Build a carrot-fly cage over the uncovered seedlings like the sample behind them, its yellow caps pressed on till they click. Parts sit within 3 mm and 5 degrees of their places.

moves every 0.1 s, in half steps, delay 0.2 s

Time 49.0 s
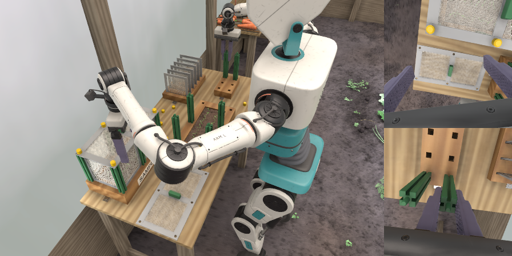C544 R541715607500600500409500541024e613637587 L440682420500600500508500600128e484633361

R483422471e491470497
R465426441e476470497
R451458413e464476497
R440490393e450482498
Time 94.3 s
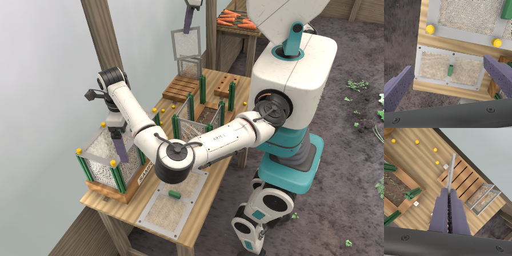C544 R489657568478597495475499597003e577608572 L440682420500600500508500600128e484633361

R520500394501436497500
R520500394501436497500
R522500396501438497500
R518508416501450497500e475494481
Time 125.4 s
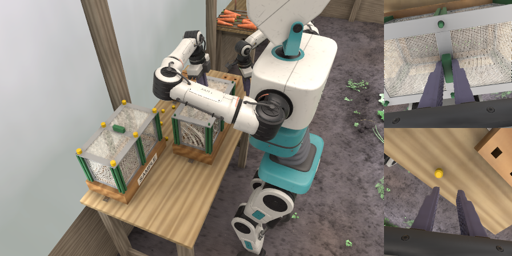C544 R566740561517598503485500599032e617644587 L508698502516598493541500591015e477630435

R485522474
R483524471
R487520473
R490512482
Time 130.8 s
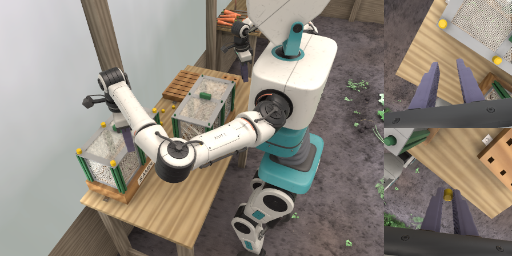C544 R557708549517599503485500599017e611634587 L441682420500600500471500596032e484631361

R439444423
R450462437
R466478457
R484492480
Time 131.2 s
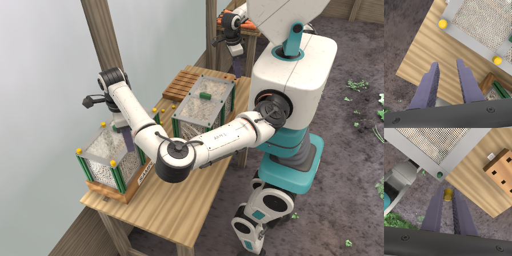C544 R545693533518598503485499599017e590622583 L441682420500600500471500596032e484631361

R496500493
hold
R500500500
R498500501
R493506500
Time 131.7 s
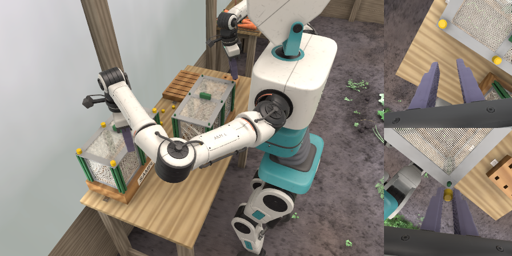C544 R542692529517598502485500599017e584619580 L441682420500600500471500596032e484631361

R489514498
R492516498
R497514499
R500514500
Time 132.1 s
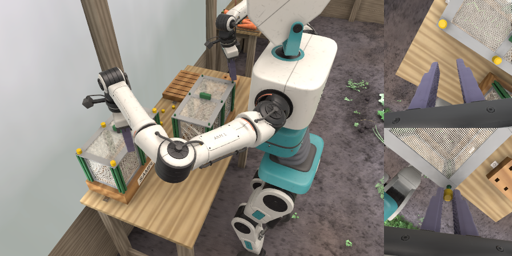C544 R540694529518598502485500599017e582620580 L441682420500600500471500596032e484631361

R500516500
R500520500
R500524500
R500526500
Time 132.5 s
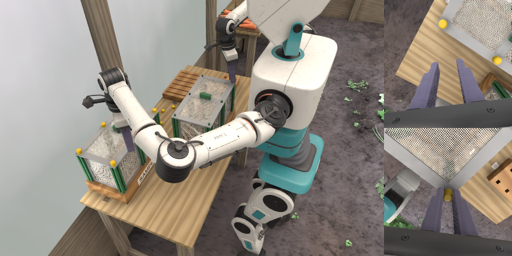C544 R540697529517598503485500599017e581622580 L441682420500600500471500596032e484631361

R501534502
hold
R501526502
hold
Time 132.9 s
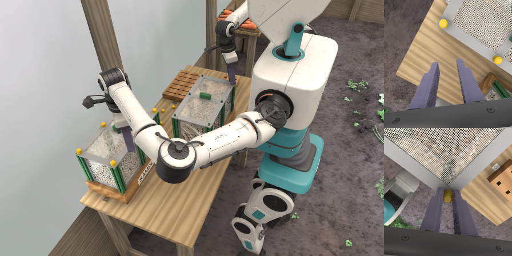C544 R540699529517598503485500599017e580623580 L441682419500600500471500596032e484631361

hold
R501512502
R501498502e504492499
R501494502
R503492501
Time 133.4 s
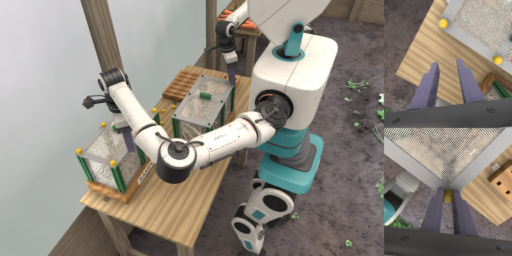C544 R540699529517598503485500599017e581623580 L441682419500600500471500596032e484631361

hold
hold
L500500500
hold
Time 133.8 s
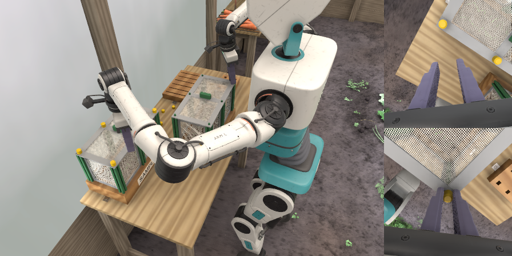C544 R540698529517599503485500599017e581622580 L441682420500600500471500596032e484631361

R500500500
R500506500
R500510500
R500508500
hold
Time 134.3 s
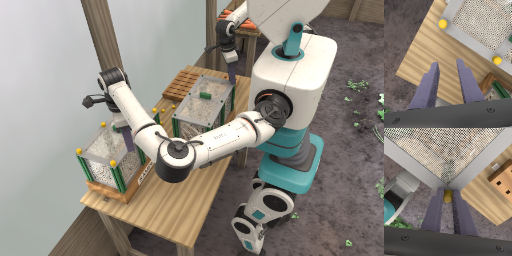C544 R540699529517598502485500599017e581622580 L441682420500600500471500596032e484631361

hold
R500504500500500500515
hold
hold
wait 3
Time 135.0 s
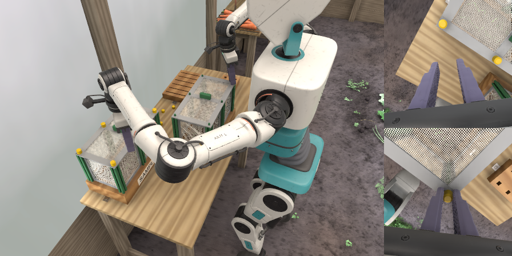C544 R540699529517599503485500599017e581622580 L441682419500600500471500596032e484631361

R502502499
R501484497
R493460500
R464444507499500506500
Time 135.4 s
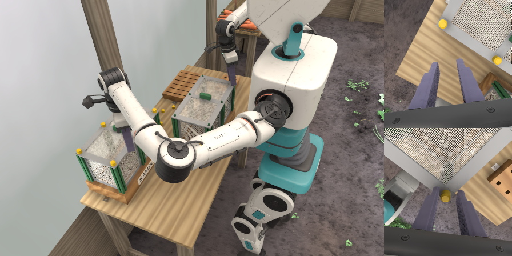C544 R540699529517598503485500599032e581622580 L441682420500600500471500596032e484631361

R431444513498500511500
R404474519497500517500
R385508522496500519500e465506487
R379526524497500521500e459512486
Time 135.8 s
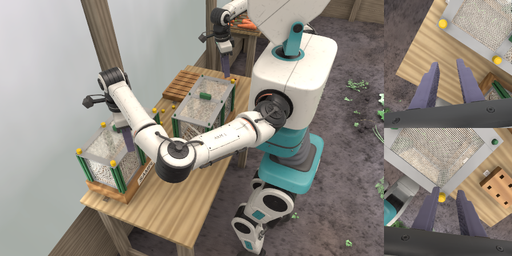C544 R530688531511599501485500599032e580619579 L441682420500600500471500596032e484631361

R377528525498500523500e459518486
R376528524498500523500
R376528524497500524500
R376530524497500524500
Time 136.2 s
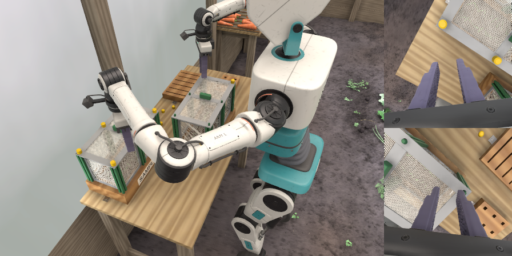C544 R504692536497600499485500599032e572621576 L441682420500600500471500596032e484631361

R377534525498500523500
R383544523498500523500
R389558522497500521500
R402576520498500518500
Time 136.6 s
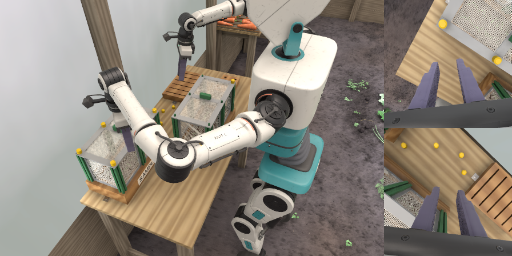C544 R477699541481598497485501599032e561628571 L441682420500600500471500596032e484631361

R417592517500500517500
R439606513500500514500
R457614507500500510500
R476616504
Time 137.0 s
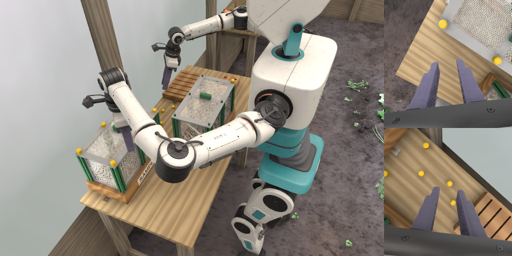C544 R457716545470595495485501599032e551640565 L441682420500600500471500596032e484631361

R488608501501500504500
R496584501
R500556500
R500528500
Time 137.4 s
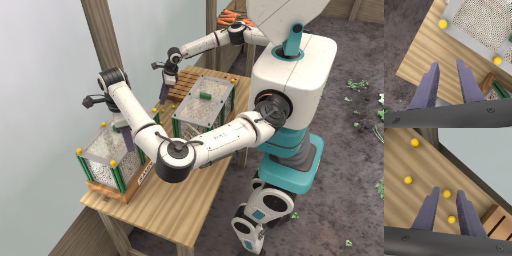C544 R453740546467594494485500599032e547654559 L441682420500600500471500596032e484631361

R500510500
hold
hold
hold
R502518499
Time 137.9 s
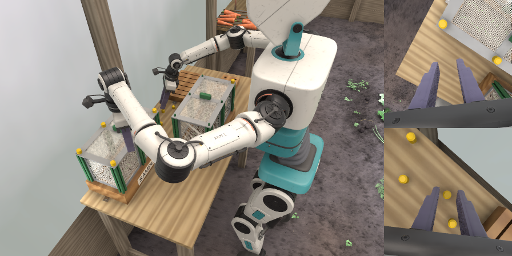C544 R452745546466594495485500599032e547659558 L441682420500600500471500596032e484631361

R502538499
R502544499
R501536502
R500522500
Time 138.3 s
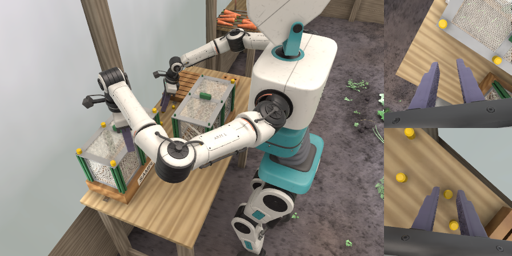C544 R453750546466594495485500599032e546661556 L441682420500600500471500596032e484631361

hold
R500500500
hold
R501500502500500500468
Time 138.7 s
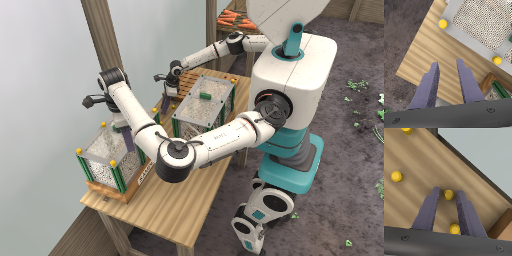C544 R453754546466594495485500599032e546664554 L441682420500600500471500596032e484631361

hold
hold
hold
hold
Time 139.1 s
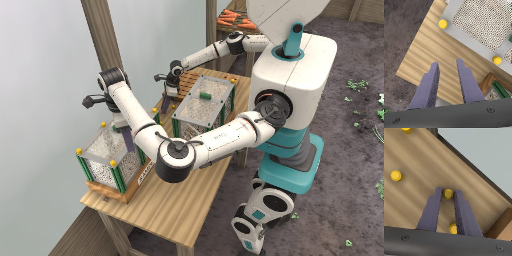C544 R453754546466594495485500599017e546664555 L441682420500600500471500596032e484631361

hold
R500496500
R500478500e501480509
R500454500e501464516
R499422498
R500400500
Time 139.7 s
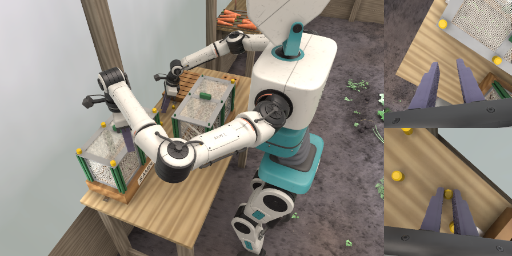C544 R453752546466594495485500599017e546662556 L441682420500600500471500596032e484631361

R503386501
R510382500
R523384499
R539390498
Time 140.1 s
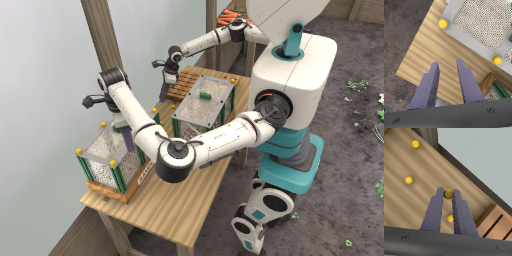C544 R453732546466594495485500599017e548650561 L441682420500600500471500596032e484631361

R559402499
R578414498
R595432498
R608450499
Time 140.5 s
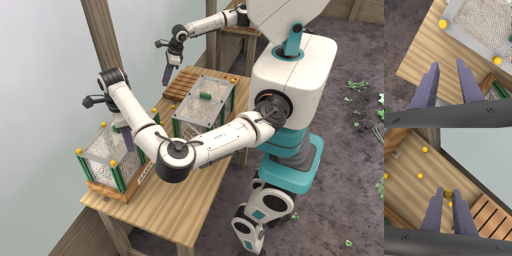C544 R461708546465594495485500599017e557636569 L441682420500600500471500596032e484631361

R614466498e591474542
R618478495e595482537
R616484497e592492529
R607486498
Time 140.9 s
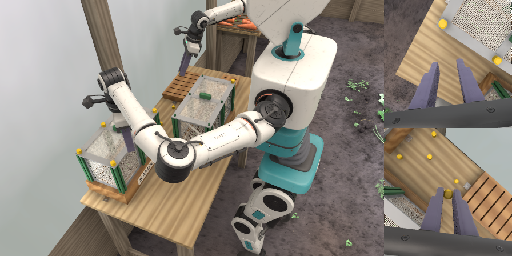C544 R484695546465594495485499599017e576629580 L441682420500600500471500596032e484631361

R581490498
R552494499
R525500498
hold
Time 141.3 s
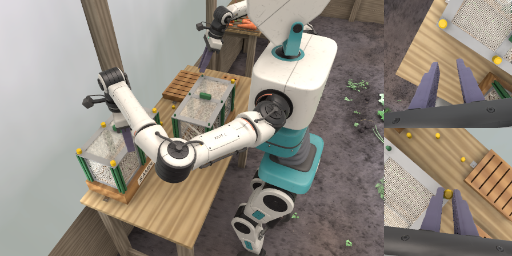C544 R506691545465594495485500599017e595628585 L441682420500600500471500596032e484631361

R500500500
hold
hold
hold
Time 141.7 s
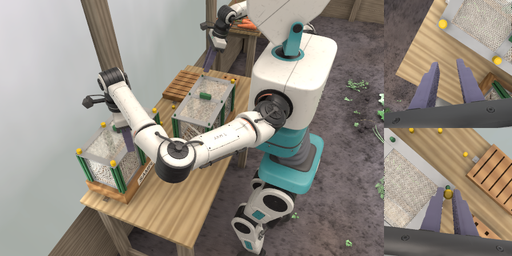C544 R509691545466594495485500599017e598628586 L441682420500600500471500596032e484631361

R486508497
R475514495
R482516495
R493516497
R500514500
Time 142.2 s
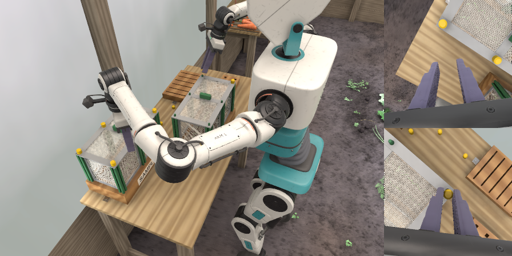C544 R507693544466594495485500599017e595628585 L441682420500600500471500596032e484631361

R500516500
R500520500
R500524500
R500524500
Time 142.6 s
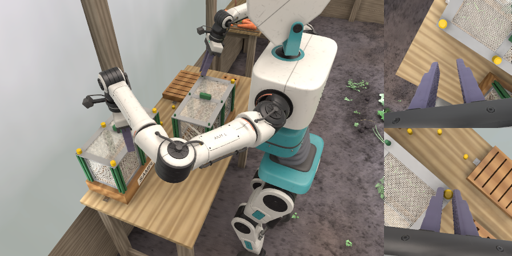C544 R506696544466594495485500599017e594630585 L441682420500600500471500596032e484631361

R504534499
R503534501
hold
R506530501
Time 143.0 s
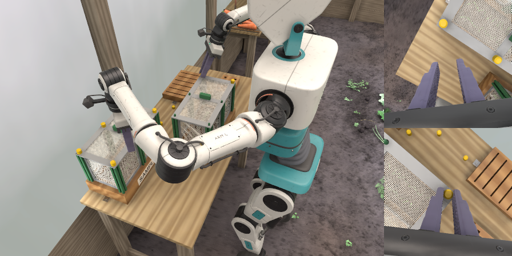C544 R505698544464593495485499599017e594631586 L441682419500600500471500596032e484631361

hold
R504528499
R504514499
R504500499e492486496
R501494502e492488496
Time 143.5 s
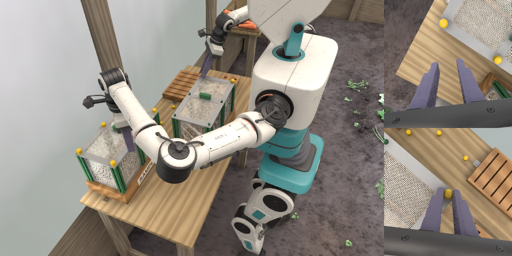C544 R505698544463593495485500599017e594631586 L441682419500600500471500596032e484631361

R500492500
hold
hold
hold
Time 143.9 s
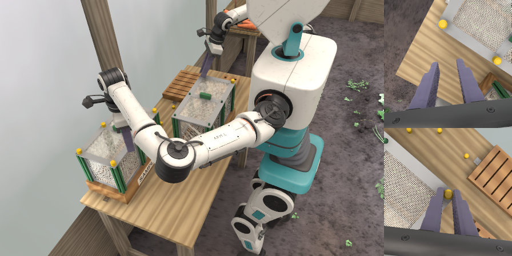C544 R506698544466594495485500599017e594630585 L441682420500600500471500596032e484631361

R500504500
R500510500
hold
hold
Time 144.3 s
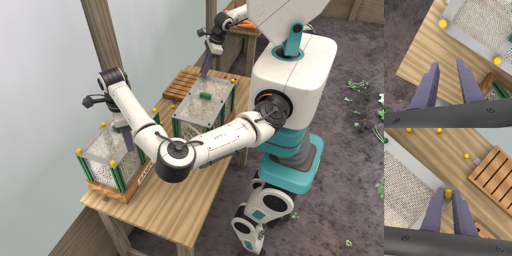C544 R506698544466594495485500599017e594630585 L441682420500600500471500596032e484631361

hold
R502504499500500500515
hold
hold
R500504500
